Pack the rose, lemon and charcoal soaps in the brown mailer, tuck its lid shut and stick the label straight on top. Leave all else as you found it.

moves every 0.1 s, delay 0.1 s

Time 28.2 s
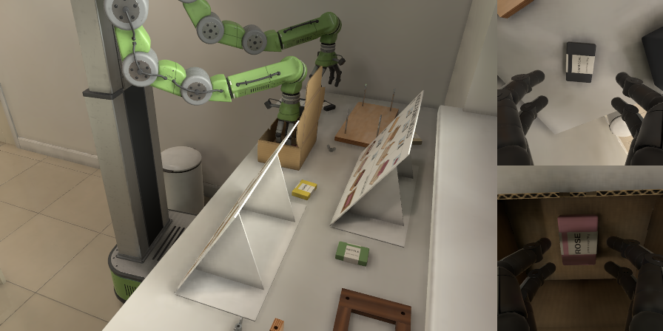C533 R538672556501600500539500592078t519452647i518546647m482546647r482453647e462618542 L586663652501600501418501443086t518551647i518449647m482449647r482551647e510608639

R493463493500496497500
R488465487499493494500
R483469480499490492500
R477475471498486491500
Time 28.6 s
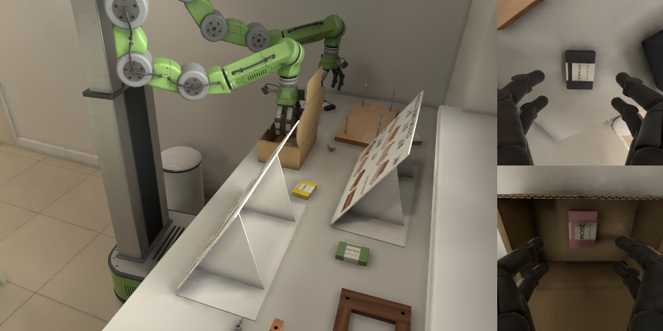C533 R535657552507600500532498595086t519449647i518551647m482550647r482449647e455615540 L587664651500600500417500445086t518551647i518449647m482449647r482551647e510608639

R474482464497484491500
R472489459496484493500 L499499499
R473496458496485496500
R478501464497488499500
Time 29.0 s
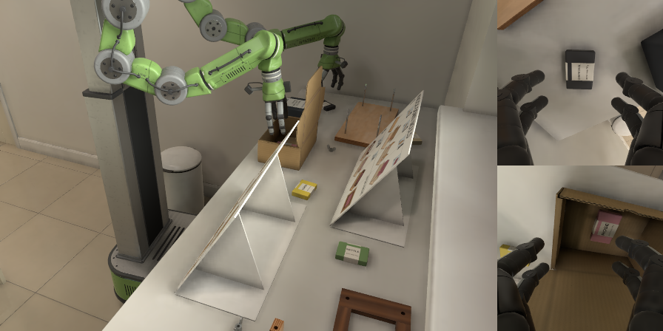C533 R525650538520598500511498599086t519449646i518551647m482551647r482449647e439618535 L587664651500600500417500445086t518551647i518449647m482449647r482551647e510607639

R485503473497492501500
R492503485498496501500
hold
hold
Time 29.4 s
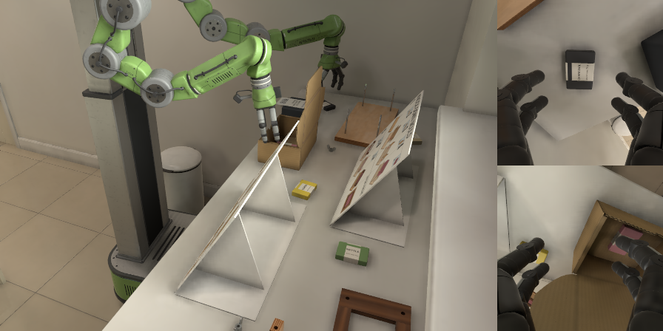C533 R520651528520598499500501600086t519449646i518551647m482550647r482449647e435618533 L587664651500600500417500445086t518551647i518449647m482449647r482551647e510607639

hold
L499505499t500495500i500503500m500503500r500497500
L499513499t500493500i500505500m500505500r500495500
L499522499
